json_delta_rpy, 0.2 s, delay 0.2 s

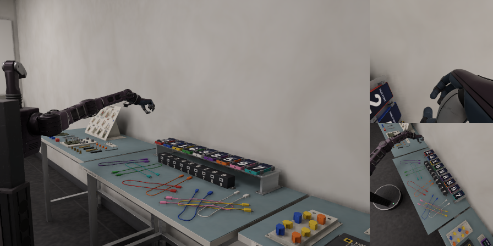R 691 -468 302, 6 -57 -82, 85 -41 35, 8, tips 14 25 91, 15 55 92, 5 37 62, -8 34 56, -18 33 50. Base. Camera -1200 -1014 569, 97 17 -17, 17 -98 1

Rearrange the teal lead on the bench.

{"arm": {"position": {"x": -28.9, "y": -13.1, "z": -36.3}, "rotation": {"roll": 7.3, "pitch": -2.5, "yaw": -2.8}}}
